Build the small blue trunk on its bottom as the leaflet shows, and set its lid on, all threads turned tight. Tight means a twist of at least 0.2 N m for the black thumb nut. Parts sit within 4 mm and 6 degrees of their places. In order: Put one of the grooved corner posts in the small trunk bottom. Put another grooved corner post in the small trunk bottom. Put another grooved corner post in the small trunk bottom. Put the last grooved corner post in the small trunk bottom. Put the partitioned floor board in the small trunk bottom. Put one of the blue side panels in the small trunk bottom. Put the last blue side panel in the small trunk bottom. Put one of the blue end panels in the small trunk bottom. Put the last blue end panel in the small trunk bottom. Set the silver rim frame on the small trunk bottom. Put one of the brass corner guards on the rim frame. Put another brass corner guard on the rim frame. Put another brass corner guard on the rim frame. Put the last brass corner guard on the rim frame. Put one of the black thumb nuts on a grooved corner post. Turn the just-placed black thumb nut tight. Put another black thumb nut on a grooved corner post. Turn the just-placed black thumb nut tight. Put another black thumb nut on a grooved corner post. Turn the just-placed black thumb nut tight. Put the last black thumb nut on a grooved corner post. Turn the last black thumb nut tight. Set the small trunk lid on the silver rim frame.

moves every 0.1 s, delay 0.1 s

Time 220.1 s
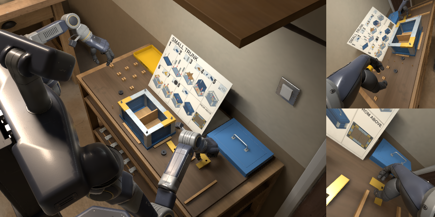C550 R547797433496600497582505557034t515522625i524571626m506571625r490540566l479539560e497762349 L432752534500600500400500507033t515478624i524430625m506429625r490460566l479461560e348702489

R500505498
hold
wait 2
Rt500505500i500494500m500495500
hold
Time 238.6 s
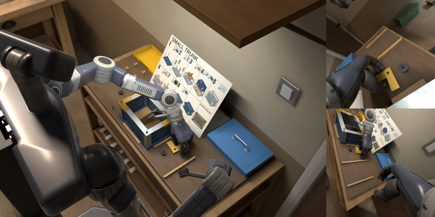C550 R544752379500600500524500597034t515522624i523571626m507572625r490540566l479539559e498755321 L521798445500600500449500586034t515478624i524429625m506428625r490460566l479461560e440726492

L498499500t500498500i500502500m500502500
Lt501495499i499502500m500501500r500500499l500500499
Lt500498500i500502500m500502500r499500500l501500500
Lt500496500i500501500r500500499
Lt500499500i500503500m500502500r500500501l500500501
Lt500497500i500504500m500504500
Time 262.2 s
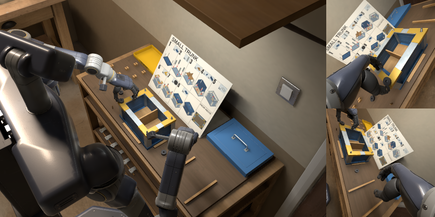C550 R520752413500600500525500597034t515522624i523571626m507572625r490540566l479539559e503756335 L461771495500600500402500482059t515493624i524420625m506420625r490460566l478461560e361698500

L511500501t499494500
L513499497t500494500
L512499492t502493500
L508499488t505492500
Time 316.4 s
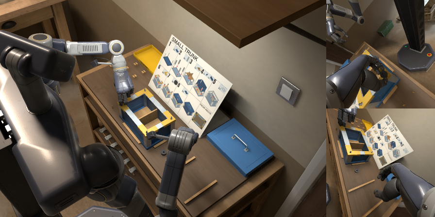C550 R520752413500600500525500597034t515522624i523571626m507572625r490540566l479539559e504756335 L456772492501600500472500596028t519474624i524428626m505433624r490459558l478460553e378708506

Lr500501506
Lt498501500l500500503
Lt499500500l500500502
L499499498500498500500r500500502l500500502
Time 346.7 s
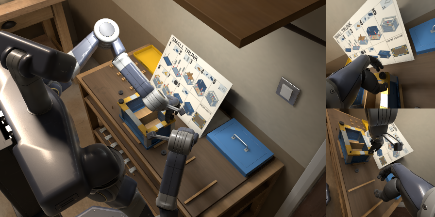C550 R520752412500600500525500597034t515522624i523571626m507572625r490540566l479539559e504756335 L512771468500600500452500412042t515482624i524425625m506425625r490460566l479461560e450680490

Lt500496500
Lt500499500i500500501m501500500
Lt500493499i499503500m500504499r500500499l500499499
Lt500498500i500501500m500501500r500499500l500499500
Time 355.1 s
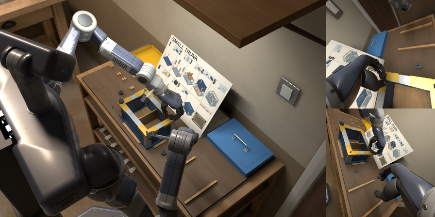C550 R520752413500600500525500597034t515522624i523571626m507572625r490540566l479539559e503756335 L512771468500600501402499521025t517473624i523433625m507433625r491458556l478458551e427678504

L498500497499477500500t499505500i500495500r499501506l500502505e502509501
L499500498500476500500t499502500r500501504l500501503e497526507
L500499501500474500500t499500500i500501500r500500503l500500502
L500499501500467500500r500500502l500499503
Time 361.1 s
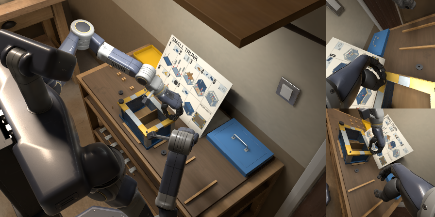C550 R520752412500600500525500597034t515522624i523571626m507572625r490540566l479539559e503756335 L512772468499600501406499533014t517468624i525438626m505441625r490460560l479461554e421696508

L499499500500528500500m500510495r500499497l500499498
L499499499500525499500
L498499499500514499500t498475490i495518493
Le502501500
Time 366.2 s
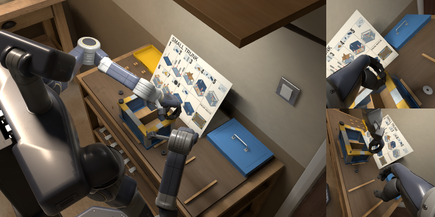C550 R520752413500600500525500597034t515522624i523571626m507572625r490540566l479539559e503756335 L512772468499600501409499459015t515467624i524435625m505438625r490460562l479461556e424711505

L499499501500533500500t503468485i498515495m500515493r500500497l500500498
L499499500499539500500t500472488i498514496m500513494l500500498e486475508
L500499500499537500500t498471486i498515495r500499497
L500499499500533499500t496468484i498518493m500513493l500499498
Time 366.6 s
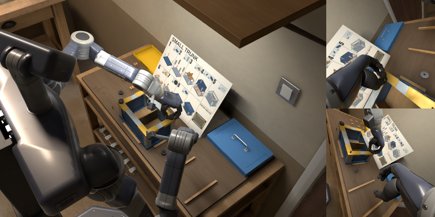C550 R520752413500600500525500597034t515522624i523571626m507572625r490540566l479539559e504756335 L511772469499600501400499508013t522465623i523434625m505441624r490460559l479461553e419702508

L500499499500530499500t495464480i498521492m500515492
L501499499500528500500r499499499
L501498499500524500500t493465481r499499499l500499499e505513497
L501498499500513499500m502513493
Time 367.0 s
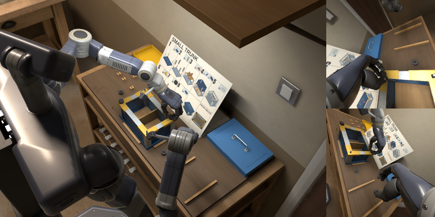C550 R520752413500600500525500597034t515522624i523571626m507572625r490540566l479539559e504756335 L512772469499600501411499545011t523464623i525435625m504443623r490459557l479460552e418706508

hold
L500498498500501500500t491465481r500499499l500499500
hold
hold
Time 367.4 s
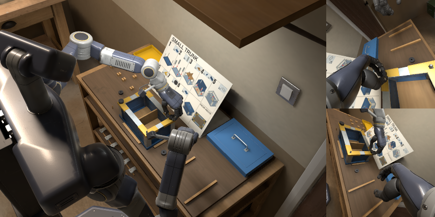C550 R520752413500600500525500597034t515522624i523571626m507572625r490540566l479539559e504756335 L512772469500600501416500555011t524465623i526435625m506442624r490458556l478459551e418707508

Lt496478491i497512496m500508496
Lt498496499i499502500m500501500
Lt500501500i500499500m500499500
Lt499502500i500497500m500498500
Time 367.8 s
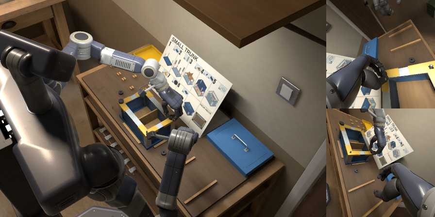C550 R520752413500600500525500597034t515522624i523571626m507572625r490540566l479539559e504756335 L512772469500600501416500555013t525466623i526434625m505442624r490458556l478458551e419707508

Lt499503500i500496500m500496500
Lt497507500i500494500m500492500r500501502l500501501
L498499498t493510500i499495500m501488500l501502503
Lt492509501i499499500m501490501r500502506l501503504
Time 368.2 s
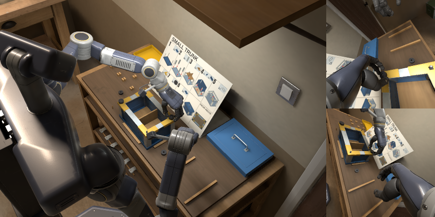C550 R520752412500600500525500597034t515522624i523571626m507572625r490540566l479539559e504756335 L512771468500600501417500555028t523474624i525428625m506434624r490459558l478459552e419707507

Lt493504501m501495501r500501504l501501505
Li499501500
Lr500500502l500500502
Lr500500502l500500502
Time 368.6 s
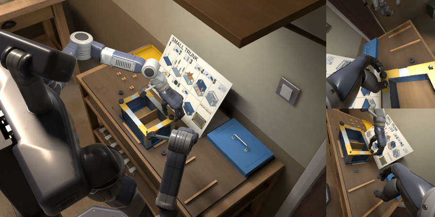C550 R520752413500600500525500597034t515522624i523571626m507572625r490540566l479539559e504756335 L512772469500600501417500555034t516478625i524429625m506428625r490460562l479461557e419707507

L499499499500496500500t499500500r500500502
L498499498500486500500r500500502l500500502
L497499497501477500500r500500502
L497499497500472500500r500500502e497498501
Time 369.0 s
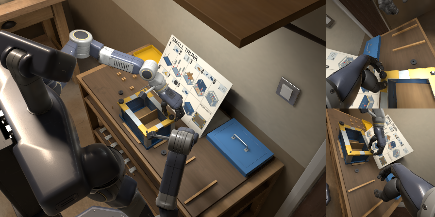C550 R520752413500600500525500597034t515522624i523571626m507572625r490540566l479539559e504756335 L512772468500600501410499543034t515478625i524428625m506429625r490460564l478461559e418705508

L498499497500469500500e497521498
L500500498500466500500l501500500e500539493
L501499499500460500500e508545487
L500499500500455500500
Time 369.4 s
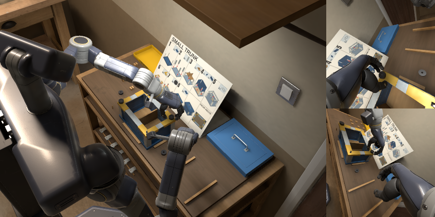C550 R520752413500600500525500597034t515522624i523571626m507572625r490540566l479539559e504756335 L512771468499600500401499486034t515478625i524428625m507429625r490460566l479461559e418717505

L500499500501458500500
L500499499501467500500
L499500499501481500500
hold
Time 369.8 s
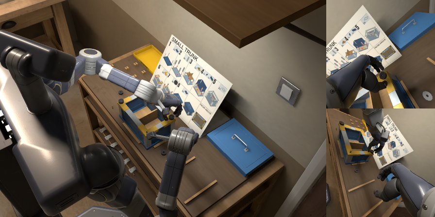C550 R520752412500600500525500597034t515522624i523571626m507572625r490540566l479539559e503756335 L512771468500600500419500441034t515478625i524428625m507429625r490460566l479461559e427723500

hold
hold
hold
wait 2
L499500499
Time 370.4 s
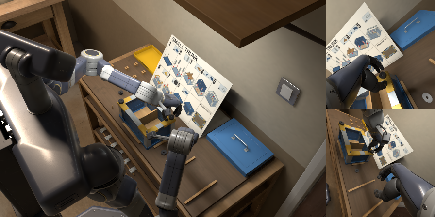C550 R520752413500600500525500597034t515522624i523571626m507572625r490540566l479539559e503756335 L512771468499600500419500441034t515478625i524428625m507429625r490460566l479461559e427723500

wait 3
L500500500
L500501500499499499500t500495500i500504500m500504500
Lt500494500i500505500m500505500
Lm500505500
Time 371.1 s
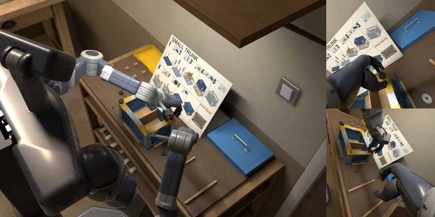C550 R520752413500600500525500597034t515522624i523571626m507572625r490540566l479539559e503756335 L512772468500600500420500440028t515474625i524431625m507432625r490460566l479461559e427724500

Lt500495500i500505500m500505500
Lt500495500i500505500m500505500
Li500505500m500505500
Lt500500499i500505500m499500500
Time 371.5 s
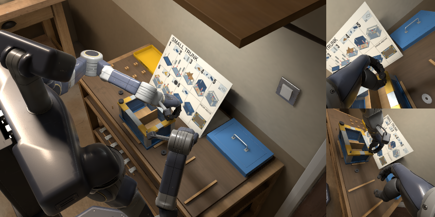C550 R520752413500600500525500597034t515522624i523571626m507572625r490540566l479539559e503756335 L512772468500600500420500440019t515470625i524437626m507436626r490460566l479461559e427724500

Lt500493498i499503499m500503499
Lt502479493i498508497m499509496r500500498l500500498
Lt503468487i497513494m499515493r500500497
L499499500500502500500t503475491i498511496m499512495l501500497
L499499501500508500500r500500497e494495505
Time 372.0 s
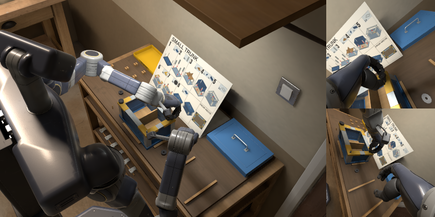C550 R520752412500600500525500597034t515522624i523571626m507572625r490540566l479539559e503756335 L512772467500600500419500441015t515468624i523438625m505438625r490460563l479461557e427724500

L498499501500516500500t502476491i498512496r500500497l501499497
L498499502500526500500t502473490i498513496m501512495
L498499502500533500500t500471488i498515495m501513494r500500497l500500498e477488512
L498499503500536499500t499468485i498517493m500514493l500500498
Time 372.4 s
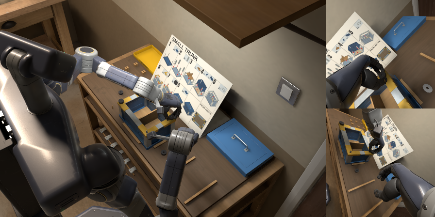C550 R520752413500600500525500597034t515522624i523571626m507572625r490540566l479539559e504756335 L512772468499600500403499474014t521467624i523437625m506439625r490460560l479460554e419720504

L499499503500536499500t495468485i498518493r500499497l500500498
L499499503500531499500t492469485i497519492l500499498
L500498503500524499500t490470486m500512495e497490503
L500498503500514499500t488470486i497521492m501510495r500499499l500499499
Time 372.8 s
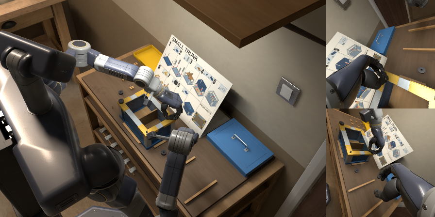C550 R520752412500600500525500597034t515522624i523571626m507572625r490540566l479539559e504756335 L512772469500600500401500516012t526465623i523435625m505441624r490459558l479460552e415716506

Lt485471486l500499499
hold
Lt482470485r499499499
L499499500500500500500
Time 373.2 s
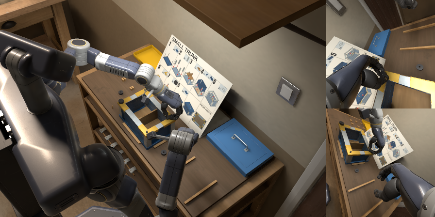C550 R520752412500600500525500597034t515522624i523571626m507572625r490540566l479539559e503756335 L512772469501600499403501523012t527465623i523435625m506442624r490458557l478459551e415715507

hold
hold
hold
Lt490473488i498517494m500508496r500499499
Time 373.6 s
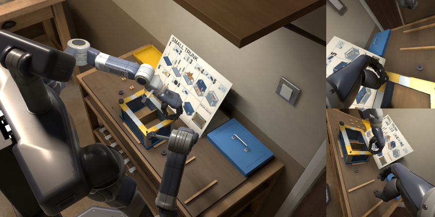C550 R520752413500600500525500597034t515522624i523571626m507572625r490540566l479539559e503756335 L512772469500600499402501522012t526465623i523435625m506441624r490458556l478458551e415715507

L499499501t494489497i500507498m500504499
L499498502t500501500i500499500m500499500r500501500
Lt499502500i500498500m500498500r500501500
L498498501501501501500t498503500i499497500m500497500
Lt498504500i500497500m500496500
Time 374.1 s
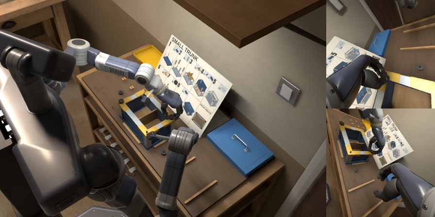C550 R520752413500600500525500597034t515522624i523571626m507572625r490540566l479539559e503756335 L512772469500600500403500523017t528468624i523433626m506439624r490458556l478458551e415714507

L499499499500501500500t494510500i500493499m500491500r500501502l500501503
L499500499t492509501m500492501r500501506
Lt491506501i500497500m500494501r500501505l501502506
Lt493502501i500502501m500497501
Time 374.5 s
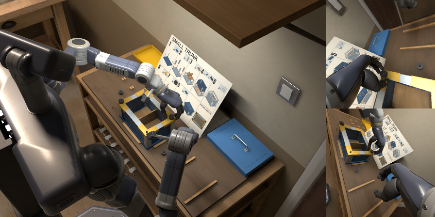C550 R520752413500600500525500597034t515522624i523571626m507572625r490540566l479539559e503756335 L512772470500600500403500524033t521477624i523426625m506431625r490459560l478459554e415715507

Lr500500502l500500503
Lr500500502l500500502
L499499499500499500500t499500500r500500502l500500502
L500499497500492500500r500500502
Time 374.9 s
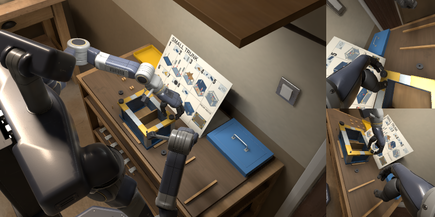C550 R520752413500600500525500597034t515522624i523571626m507572625r490540566l479539559e503756335 L512772470500600500403500523034t516478625i523428626m506429625r490460563l478460558e415715507

L500499494500483500500r500500502
L499500493500472500500r500500502e507518493
L499499496501462500500e513527488
L500498499501457500500e522522486
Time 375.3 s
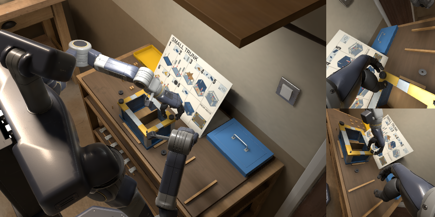C550 R520752413500600500525500597034t515522624i523571626m507572625r490540566l479539559e503756335 L512772468499600500400499491034t516478625i523429626m506429625r490460565l478461559e418721504

L500499500500456500500
L500500499500461500500e530510484
L499500499501469500500
L499499499501482500500
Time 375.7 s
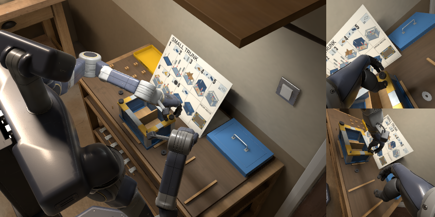C550 R520752413500600500525500597034t515522624i523571626m507572625r490540566l479539559e503756335 L512771468500600499420500440034t516478625i523429626m506429625r490460566l478461559e427726499

L499499500
hold
hold
L498501500
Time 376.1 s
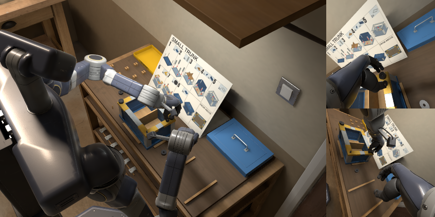C550 R520752412500600500525500597034t515522624i523571626m507572625r490540566l479539559e503756335 L512771468500600500431500428034t516478625i523429626m506429625r490460566l478461559e431727497

Lt499494500i500506500m500505500
Li500507500
Lt500494500i500507500m500505500
Lt500494500i500507500m500505500
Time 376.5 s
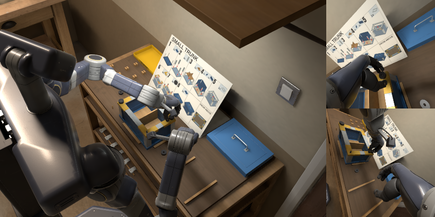C550 R520752413500600500525500597034t515522624i523571626m507572625r490540566l479539559e503756335 L512772468500600500431500428024t515473625i523434626m506433625r490460566l478461559e431727497

Lt500495500i500507500m500505500
Lt500494500i500502499m500506500
L499500499t500499499m500506499
Lt501489497i499509497m500504498
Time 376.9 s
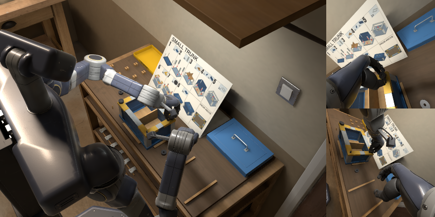C550 R520752413500600500525500597034t515522624i523571626m507572625r490540566l479539559e503756335 L512772468500600500431500428018t515470626i524436626m506438626r490460566l478461559e431727497

Lt503473490i498518495m499511495r500500498l501500498
Lt504466485i497521493m499514492r500500497
L499500499500501500500l501500497
L498500499500508500500m500514493r500500497
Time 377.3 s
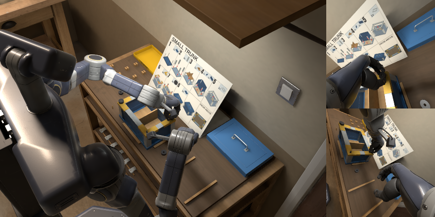C550 R520752413500600500525500597034t515522624i523571626m507572625r490540566l479539559e503756335 L512772468500600500431500428014t514468624i525438626m506439625r490460564l479461557e431727497

L498499500500516500500t505468486i496520492r500500497l500500498
L497499501500525500500i496521492l500500498e479491513
L496499501500533500500t503465484i495523491m499515493r500500497l500500498
L496499502500537500500t502461480i494525489m499517491l500499498
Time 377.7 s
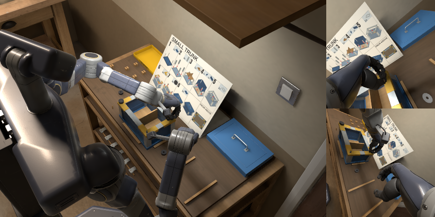C550 R520752413500600500525500597034t515522624i523571626m507572625r490540566l479539559e503756335 L511772468500600500413500452013t519467624i526437626m506440625r490460561l479460555e422724502

L496499503500536500500t500459477i493528487m499518490r500499497l500499498e477486512
L497499503500530500500t497460478i494530487m499516491l500499498e486485509
L497499503500524500500t493462479i494532486r500499498l500499498
L497499503500514500500t491463479i493529488m500514492r500499498
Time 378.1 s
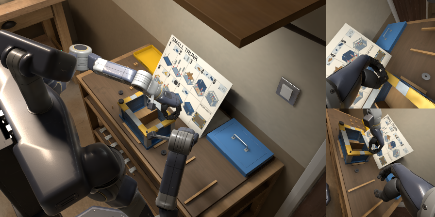C550 R520752412500600500525500597034t515522624i523571626m507572625r490540566l479539559e503756335 L511772469500600500400500499008t526463623i527436627m503444623r490459558l478459552e414719506

Li492532485m503510494l500499499
Lt490464479r499499499
Lt488464480i492534485r499498499
L498499500500500500500t486463479i493531487m500510495
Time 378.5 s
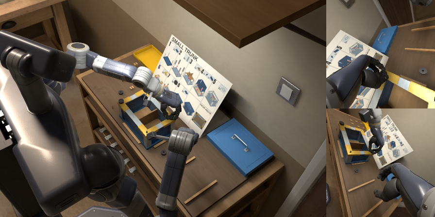C550 R520752413500600500525500597034t515522624i523571626m507572625r490540566l479539559e503756335 L511772469501600500400501507008t528463623i527434627m505446623r490458556l478458551e413719506

hold
Lt484463479i492533485m500509496
hold
hold
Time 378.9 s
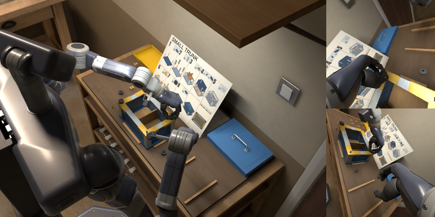C550 R520752412500600500525500597034t515522624i523571626m507572625r490540566l479539559e503756335 L511772469502600500400502507008t527463623i525434627m504446623r490457556l478458551e413719506

L499499500500500500500
hold
hold
hold
